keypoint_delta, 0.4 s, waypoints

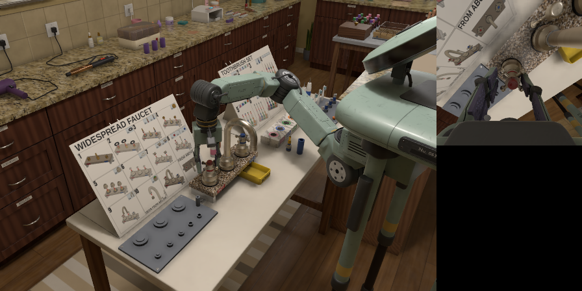R -32 685 966, 1 100 0, 98 -1 18, 46. Base. Camera 1664, 0 54 84, 100 0 0

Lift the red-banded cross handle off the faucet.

R500500500520500503481500496 B500500500
